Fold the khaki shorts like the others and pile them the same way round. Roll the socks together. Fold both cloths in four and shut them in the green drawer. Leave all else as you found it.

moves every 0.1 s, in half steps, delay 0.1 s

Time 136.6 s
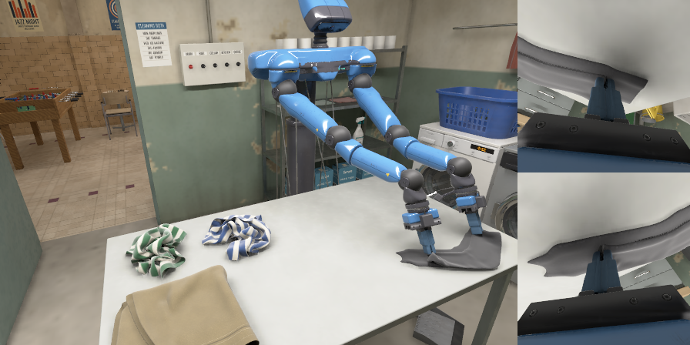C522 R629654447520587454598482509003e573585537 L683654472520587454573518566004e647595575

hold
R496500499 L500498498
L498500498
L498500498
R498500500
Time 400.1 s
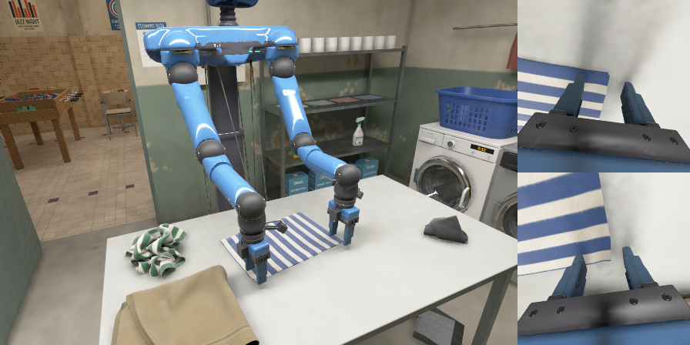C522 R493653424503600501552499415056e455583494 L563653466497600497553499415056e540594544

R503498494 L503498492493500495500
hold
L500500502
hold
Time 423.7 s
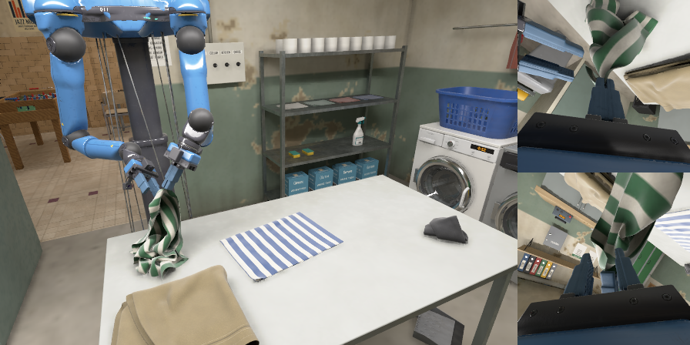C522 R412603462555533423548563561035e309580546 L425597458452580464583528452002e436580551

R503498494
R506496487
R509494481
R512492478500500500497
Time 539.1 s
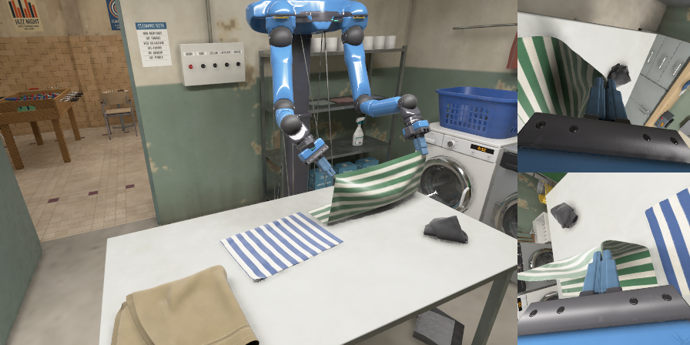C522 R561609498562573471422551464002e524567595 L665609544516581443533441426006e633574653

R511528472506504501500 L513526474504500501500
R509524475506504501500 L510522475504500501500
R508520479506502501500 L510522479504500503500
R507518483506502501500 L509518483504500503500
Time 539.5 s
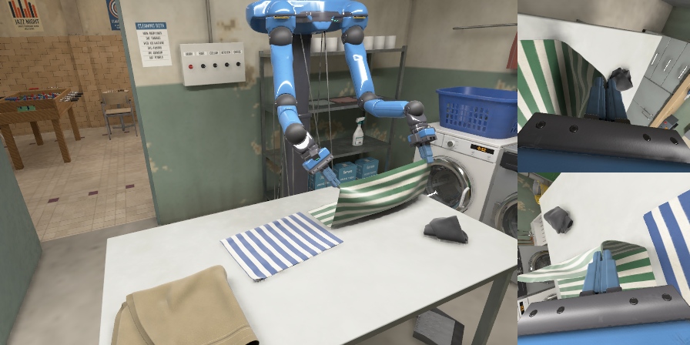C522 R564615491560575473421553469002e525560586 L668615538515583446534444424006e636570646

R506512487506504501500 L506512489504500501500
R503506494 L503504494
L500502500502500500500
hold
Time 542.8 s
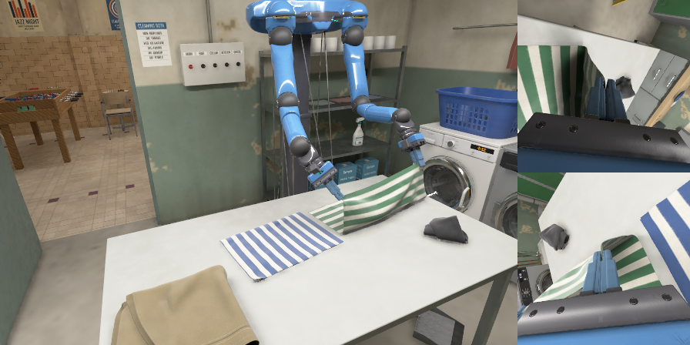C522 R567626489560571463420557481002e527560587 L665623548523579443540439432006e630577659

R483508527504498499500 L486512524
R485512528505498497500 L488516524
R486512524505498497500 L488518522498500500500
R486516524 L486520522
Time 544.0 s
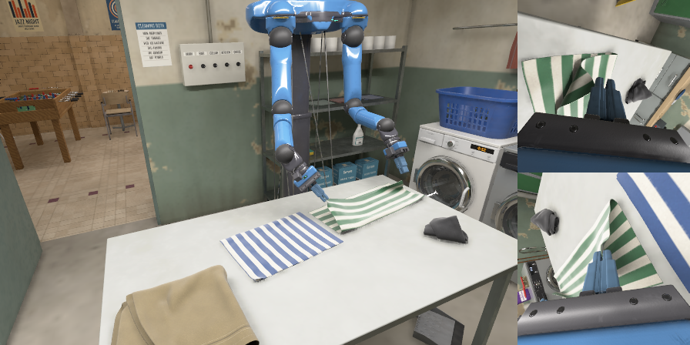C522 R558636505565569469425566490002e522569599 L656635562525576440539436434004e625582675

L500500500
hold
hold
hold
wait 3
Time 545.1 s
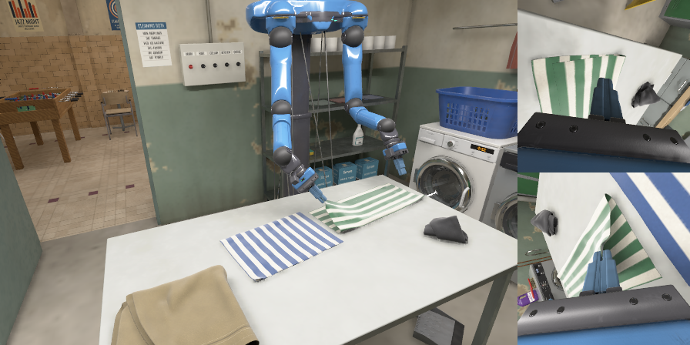C522 R557639507567568470428569496002e521569599 L655638563522582448542444429000e626581672

R489526518512510492500 L487520504523498510500
R491524517510510492500 L489520504525498510500
R491520515507508495500 L491518505525498510500
R491520515507508495500 L493518505525498510500
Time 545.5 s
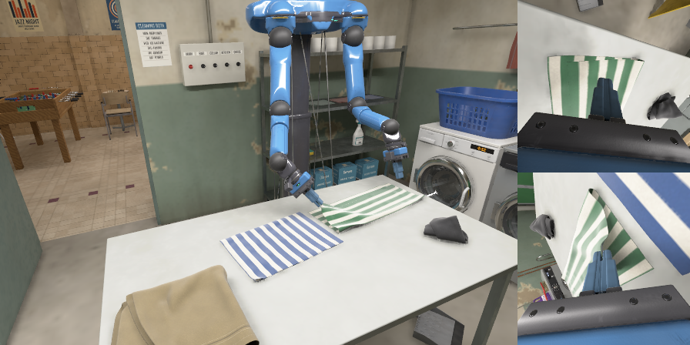C522 R554644511569566470432573507002e520570600 L653643564516592464547461421000e627579664

R491520515505508495500 L493518505524498512500
R494518513503508494500 L491518503524500512500
R493520515505508495500 L491520505525500510500
R491520517507508495500 L493522505525500510500
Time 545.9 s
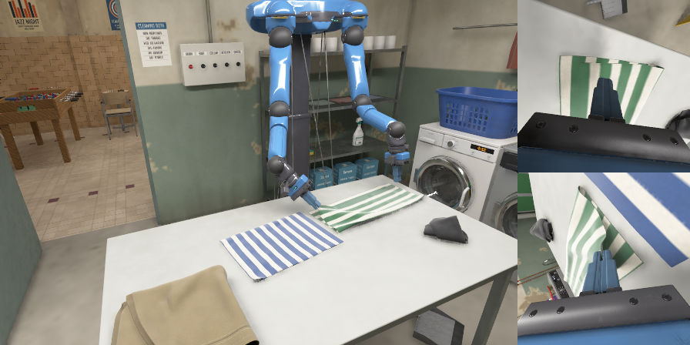C522 R553649514569565468436576514002e519571601 L651647564508598482550481415000e630574653

R491518515507508495500 L493522505525500510500
R494516513507508495500 L493518505523500510500
R497508506 L495510503513500506500
R498502502
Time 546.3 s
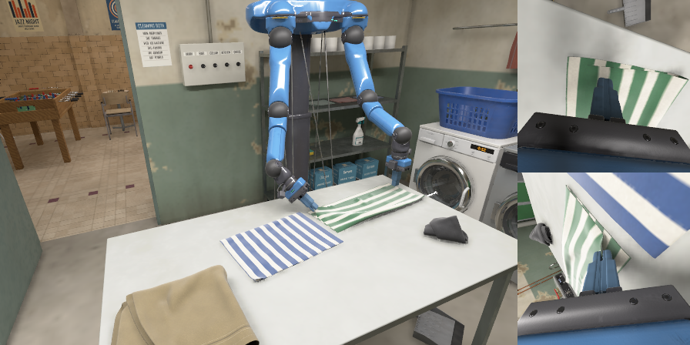C522 R551653517570564468440577521002e518571602 L649652565500600499551499414000e633567640

hold
L500498502
hold
hold
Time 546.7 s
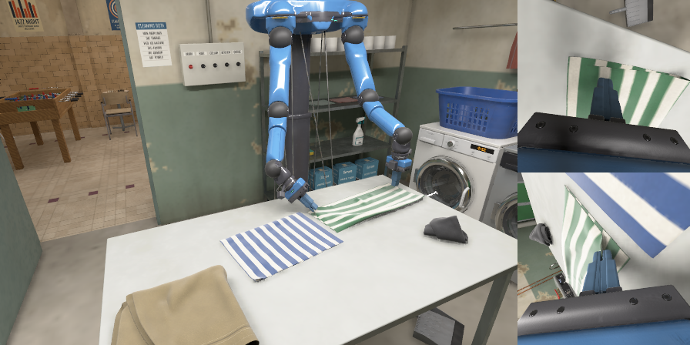C522 R551653517570564468440577521002e518571602 L649652566500600500551500414000e633566639

hold
hold
L499510504
L499522508
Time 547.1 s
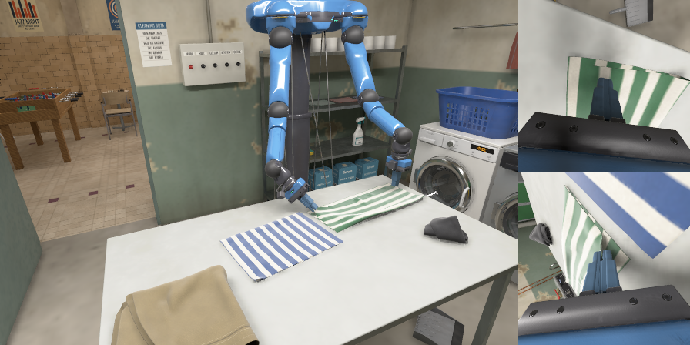C522 R551653517570564468440577521002e518571602 L649652566500600500551500414000e633566639

L499520508
L499514504
L500510502
L499506504
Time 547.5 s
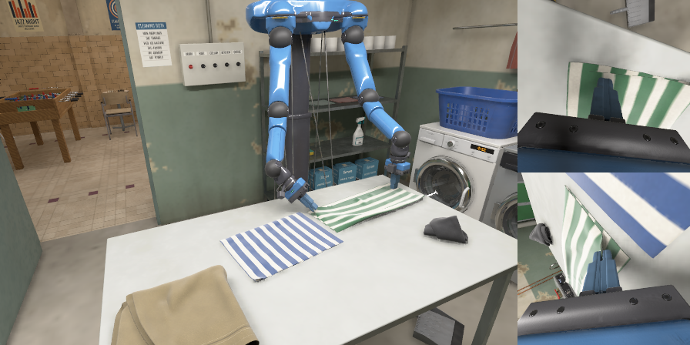C522 R551653517570564468440577521002e518571602 L649656567500600500551500414000e633565639

L499502506
L498502510
L498502514
L497502516
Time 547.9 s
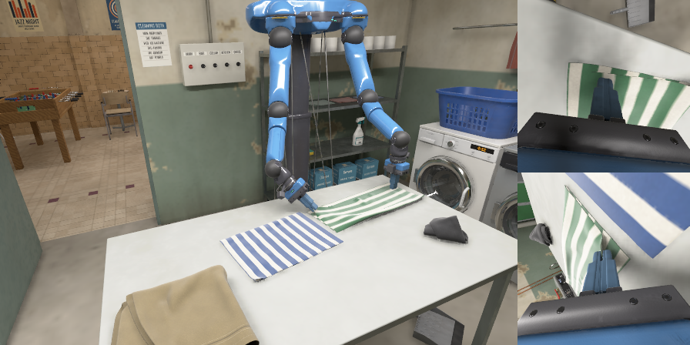C522 R551653517570564468440577521002e518571602 L649657568500600500551499414000e633566640

L498502514
L498502512
hold
L499502504
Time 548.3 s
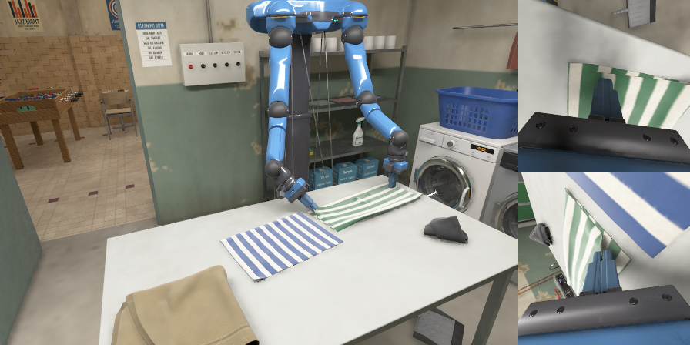C522 R551653517570564468440577521002e518571602 L648657571500600499551499414000e632569643

hold
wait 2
L499492504502484500510
L497482506502470500511
L498486502500466500500
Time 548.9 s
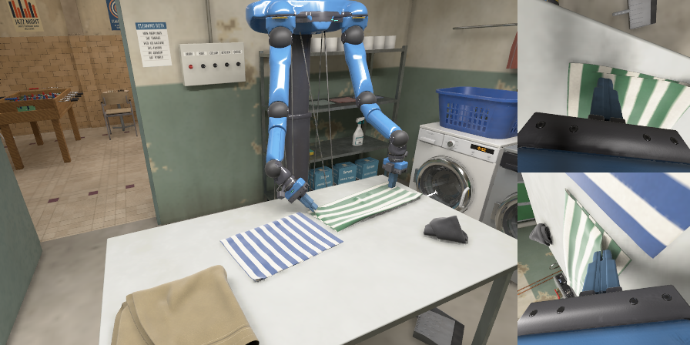C522 R551653517570564468440577521002e518571602 L648656571500600500555500416000e632569644

L498494502498464500511
L498498502500464500500
L497498504500466500503
L498498502500466500500
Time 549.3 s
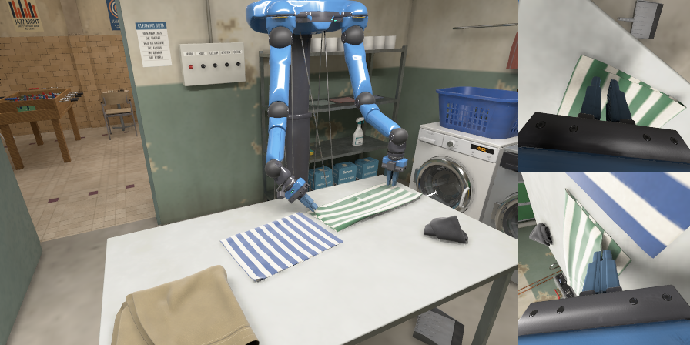C522 R551653517570564468440577521002e518571602 L648654572500600500576500434014e632570646

L497500504500466500500
L497498504500466500500
L497498504500466500505
L498498502500464500500
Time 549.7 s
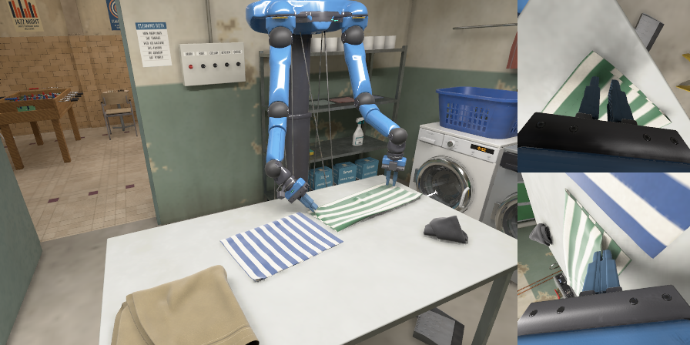C522 R551653517570564468440577521002e518571602 L647654572500600500590500457017e631571647

L498500502500464500503
L498500502500466500500
L498498502500466500503
L498498502500466500500
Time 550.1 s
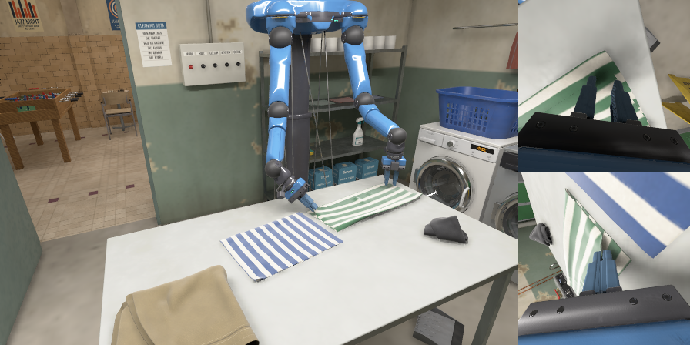C522 R551653517570564468440577521002e518571602 L647654573500600500599500483025e631571647

L498500502500466500503
L500500502500466500500
L500500502500466500503
L500498500500466500500
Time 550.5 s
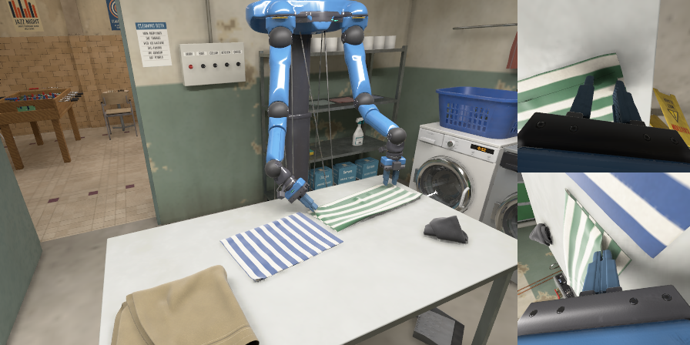C522 R551653517570564468440577521002e518571602 L646654573500600500600500510031e631571647

L498500500500466500500
L498502500500466500500
L500504502500464500500
L500506500498464500500
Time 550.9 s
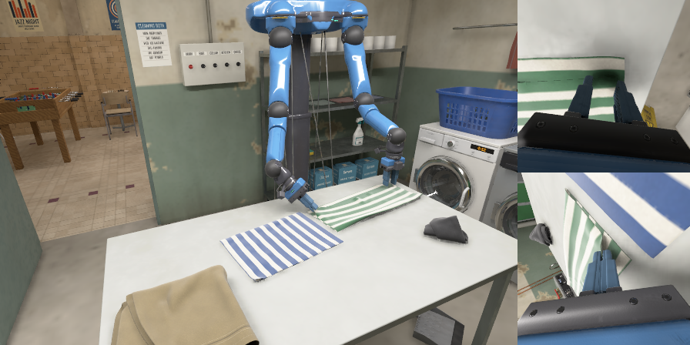C522 R551653517570564468440577521002e518571602 L646654573500600501593500536034e631571647

L500510500498468500500
L500506500500482500500
hold
L500500500
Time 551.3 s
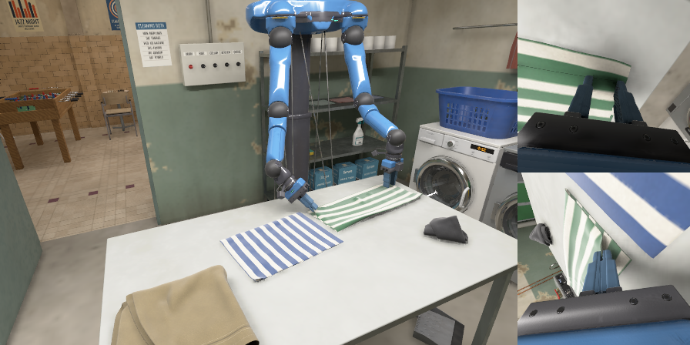C522 R551653517570564468440577521002e518571602 L646656573500600500583500556034e631571647

hold
hold
L498502500
L498504498
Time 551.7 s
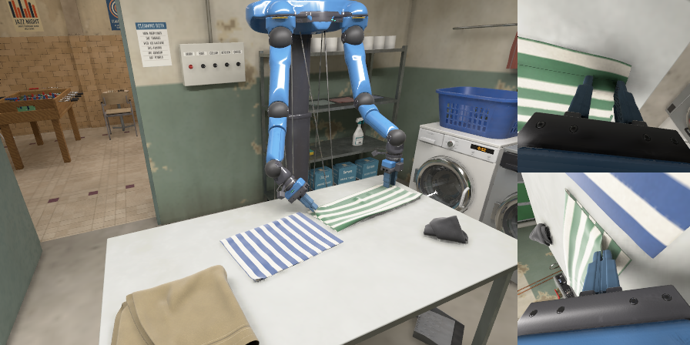C522 R551653517570564468440577521002e518571602 L646656573500600500583500556034e631571647

L498504498
hold
L500502502
L500502502500500500496
hold
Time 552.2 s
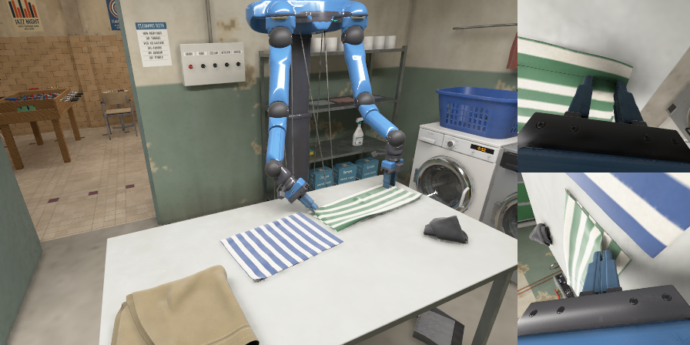C522 R551653517570564468440577521002e518571602 L646657572500600500583500556034e631571646

hold
hold
hold
hold
L500502502500500502495
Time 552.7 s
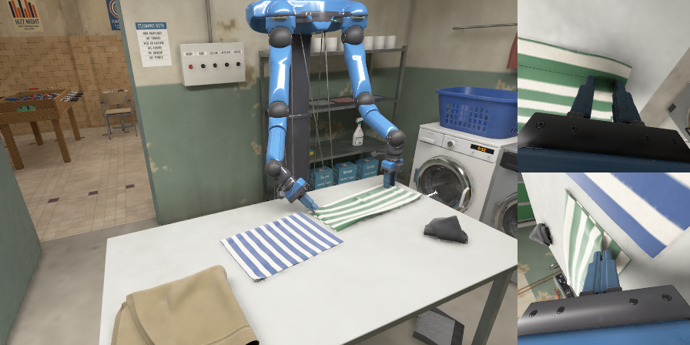C522 R551653517570564468440577521002e518571602 L646657572501600500583500556030e631571646

hold
hold
L500502500500500500495
hold
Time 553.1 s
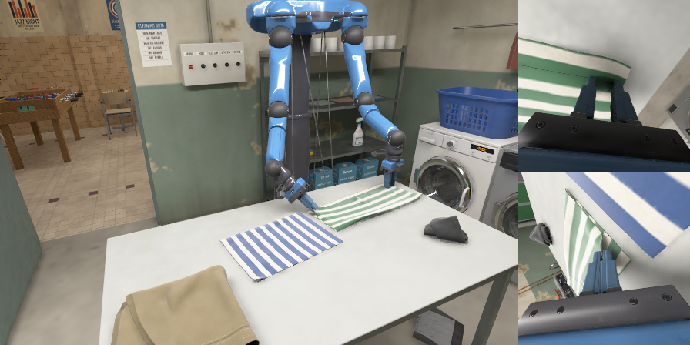C522 R551653517570564468440577521002e518571602 L646657572500600500583500556025e631571646

L500502500500500500497
L500502500500500500494
hold
L498502500500500500495
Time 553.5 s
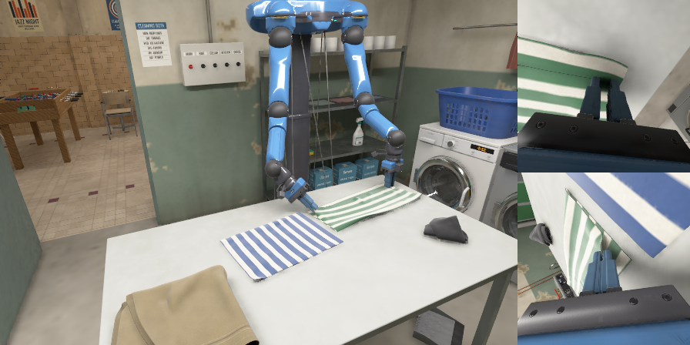C522 R551653517570564468440577521002e518571602 L646657572500600500583500556015e631571646

hold
hold
L500502502502500500497
hold
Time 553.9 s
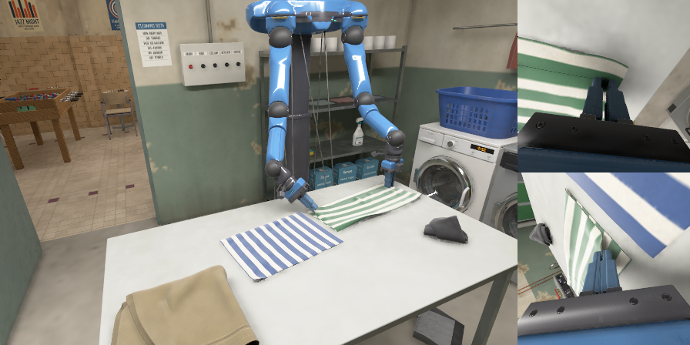C522 R551653517570564468440577521002e518571602 L646657572500600500583500556011e631571646

L500502500
hold
L500502500500500502495
hold
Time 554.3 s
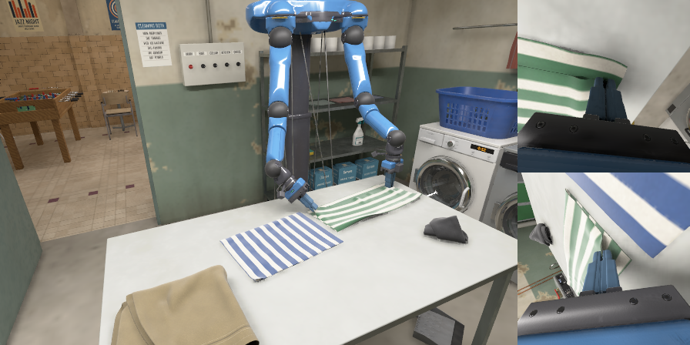C522 R551653517570564468440577521002e518571602 L646657572500600501583499556006e631570646

hold
hold
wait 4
L500494500
L502484498
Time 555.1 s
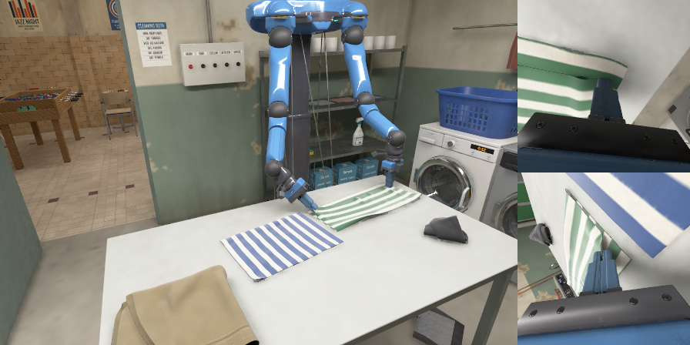C522 R551653517570564468440577521002e518571602 L646656572500600500583500556000e631570646

L503478494
L501476494
L501478496
L500484498
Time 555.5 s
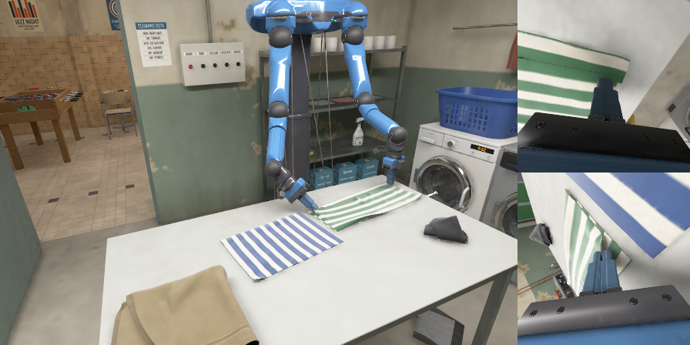C522 R551653517570564468440577521002e518571602 L646652571500600500583500556000e631571647

L502490498
hold
L500500500
hold
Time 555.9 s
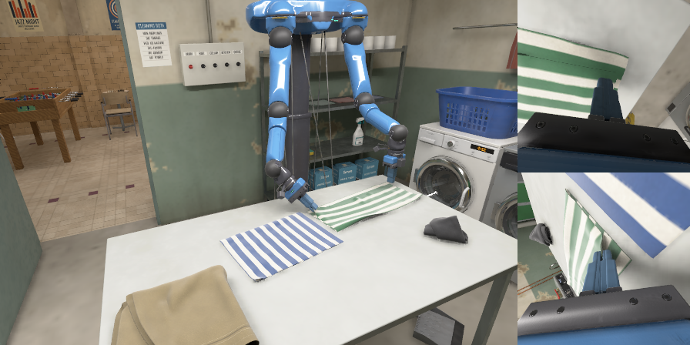C522 R551653517570564468440577521002e518571602 L646650571500600500583500556000e631571647

R500498500 L498500500498502498500
R500496500498498500500 L490498498497512491500
R500494500498496502500 L480496496497524485510
R500492498498496502500 L474496495497530483507
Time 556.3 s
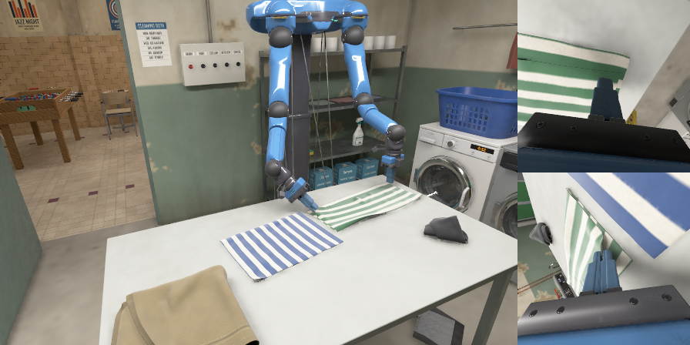C522 R551652517570564468439577520002e518571602 L645650571504600499587497550000e630572648

R500490498498496502500 L470496497497530483500
R501490496498496502500 L466494496497530483500
R501490496498496502500 L462494495497530483504
R501488496498496502500 L461496493497530483500
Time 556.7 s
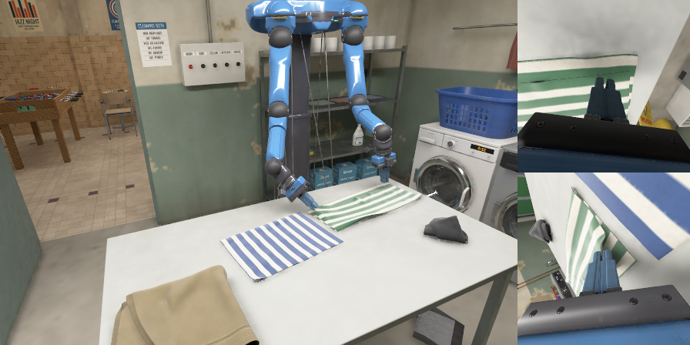C522 R551650516570564469438576517002e518571602 L638649570516599494595486529004e624574651

R500488498498496502500 L459494493495530483505
R503488496496496501500 L457494492495530483500
R503488496496496501500 L457496490497528483500
R501486496498496502500 L457496488497528483500
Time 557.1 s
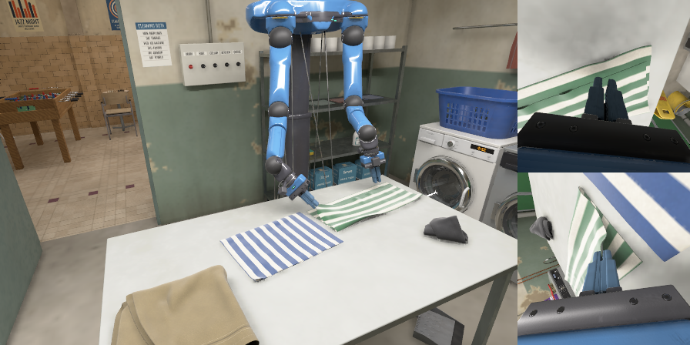C522 R551648515570564469436576513002e518571603 L628648568527595486596474507008e619575654

R501486496498496502500 L457496488497530483503
R501488494498496502500 L460496487497530483500
R503488494496496501500 L460498485497530485500
R503486494495496503500 L458500482495530485500
